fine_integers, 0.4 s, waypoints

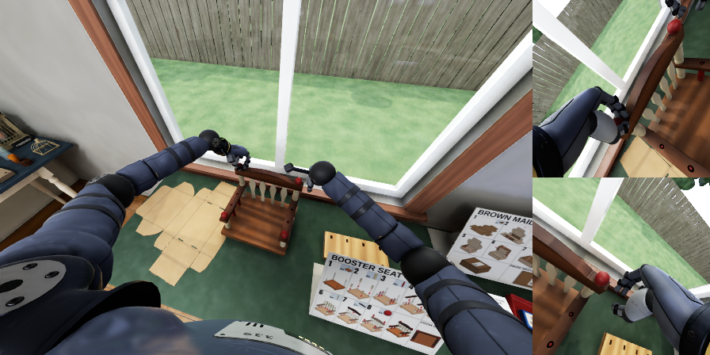R 609 -41 294, 0 0 -100, 100 -5 0, 21, tips 15 29 124, 24 65 125, 7 65 125, -10 40 66, -22 39 59. L 642 264 291, 0 1 -100, -82 58 1, 9, tips 16 -36 122, 23 -57 123, 6 -64 124, -10 -40 59, -21 -39 53. Base. Head 14 49. Camera 125 19 877, 63 16 -76, 25 -97 0
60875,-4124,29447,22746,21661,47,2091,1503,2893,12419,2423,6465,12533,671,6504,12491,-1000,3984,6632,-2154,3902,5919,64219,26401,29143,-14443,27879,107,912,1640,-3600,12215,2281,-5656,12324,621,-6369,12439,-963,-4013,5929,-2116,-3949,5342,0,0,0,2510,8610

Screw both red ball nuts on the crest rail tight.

60919,-4095,29416,22746,21661,35,2107,1517,2884,12421,2424,6414,12532,675,6511,12488,-1006,3987,6648,-2126,3904,5921,64486,26491,29490,-12431,28844,-44,1164,1522,-3458,12320,2311,-5917,12390,628,-6129,12388,-1063,-4192,5792,-2107,-4037,5211,3,0,1,2526,8608
